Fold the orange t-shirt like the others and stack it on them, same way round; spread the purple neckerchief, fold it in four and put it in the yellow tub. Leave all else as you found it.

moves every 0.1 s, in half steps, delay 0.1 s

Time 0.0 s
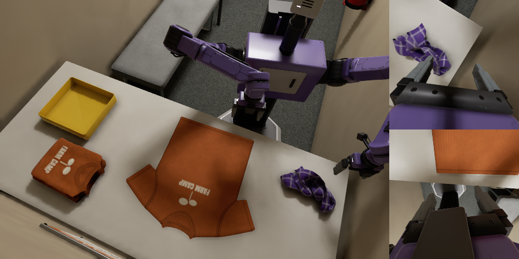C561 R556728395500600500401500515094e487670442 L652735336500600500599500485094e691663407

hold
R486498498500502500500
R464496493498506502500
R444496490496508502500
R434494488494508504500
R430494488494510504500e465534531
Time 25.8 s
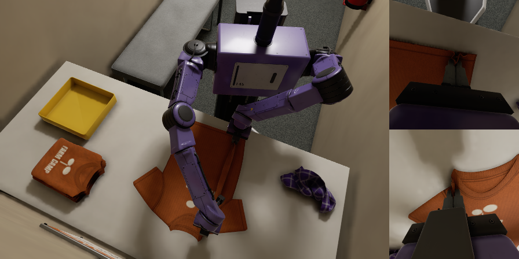C561 R515768291500600499407500536006e489687367 L551769386500600500593500464005e604649373

R498458500e500458500 L500456500e500456500
R500442500e498446500 L500442500e504446500
R500438500e500444500 L500440502e504444502
R500446500e500450500 L502448500e502450500
R500452500e500452500 L502452500e500452500
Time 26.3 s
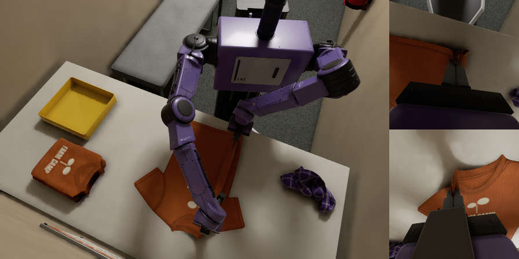C561 R515759291500600500407500536006e489678367 L551759386500600500593500464005e604640373

R500456500e502454500 L500454500e498454500
R500464500e504460500 L500464500e492460498
R500478500e504476500 L500480502e492476498
hold
hold
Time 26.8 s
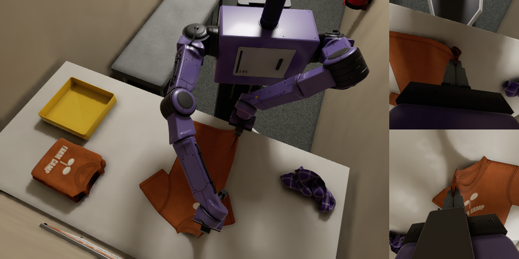C561 R515749291500600500407500536006e489668367 L551749386500600500593500464005e603630373

hold
hold
hold
hold
hold
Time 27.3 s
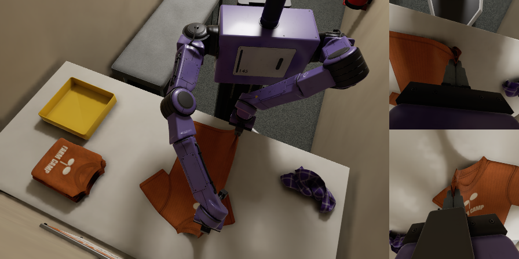C561 R515749291500600500407500536006e489668367 L551749386500600500593500464005e603630373

R496490502 L498488500
R494478504 L494478502
R490466504 L490468504500502500500
R490460504500502500500 L490464506
R486456504 L490458504
R484454504 L490454502500502500500
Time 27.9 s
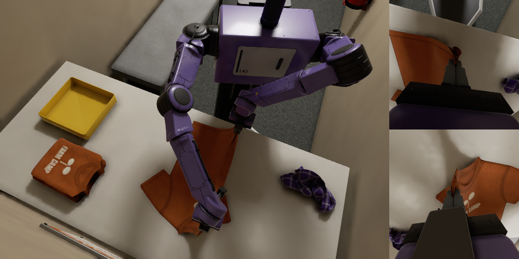C561 R513743292500600499407500537006e485663368 L549743387500600500593500463005e606626375

R484450506500502500500 L488450502500504500500e522484503
R480446505502504500500 L488446502e524486503
R480440505 L488442502500504500500
R478438505500504500500 L488438500
R476434505500504500500 L490434500500504498500
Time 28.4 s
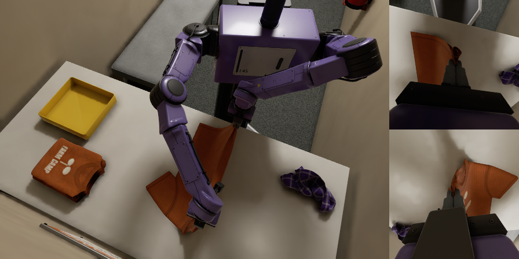C561 R509731293500600500408500539006e480655370 L547731387500600500592500461005e611622376

R474432505500504500500e478472513 L492432498500504498500
R472428505502504500500 L494430496500504500500
R472426503500506500500 L496426494500506500500e534484507
R470424503500510498500 L500424490500510498500e534486505
R470422503500514498500 L504424486500514498500e534488507
